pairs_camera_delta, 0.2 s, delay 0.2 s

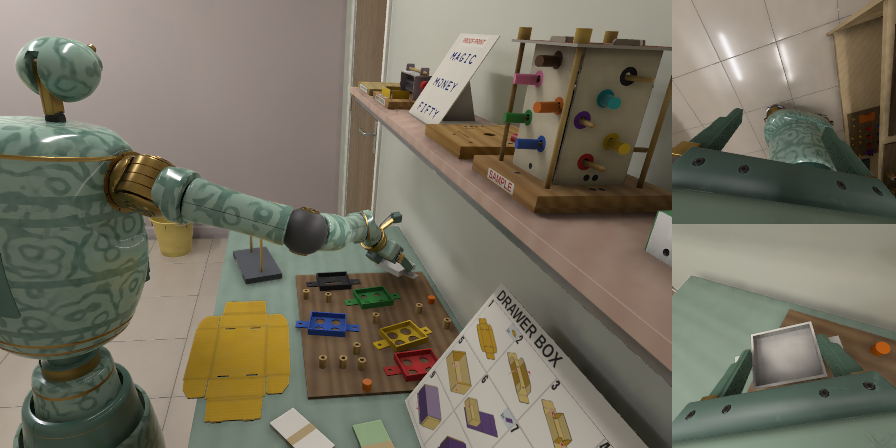R 169 105 1317, 50 47 73, 67 32 -67, 88. L -656 158 1480, -4 92 39, 92 19 -34, 110. Base. Camera 1482, 4 -92 -40

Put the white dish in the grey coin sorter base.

R: position x=-69 y=-48 z=-4 rotation rx=-0.3 ry=+2.8 rz=+1.7 grip=-1 | L: position x=+0 y=+0 z=+0 rotation rx=+0.0 ry=+0.0 rz=-0.1 | base forward=+0 left=+0 turn_left=+0.0
